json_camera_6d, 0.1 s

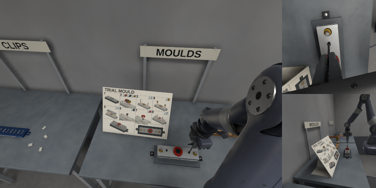R 262 251 659, -3 72 69, 7 69 -72, 4. Base. Camera 796, 0 -72 -69
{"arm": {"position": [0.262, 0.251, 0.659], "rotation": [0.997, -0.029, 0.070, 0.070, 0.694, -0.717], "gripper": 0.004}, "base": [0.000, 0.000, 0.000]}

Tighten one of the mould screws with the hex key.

{"arm": {"position": [0.261, 0.253, 0.660], "rotation": [0.997, -0.030, 0.070, 0.071, 0.694, -0.717], "gripper": 0.000}, "base": [0.000, 0.000, 0.000]}
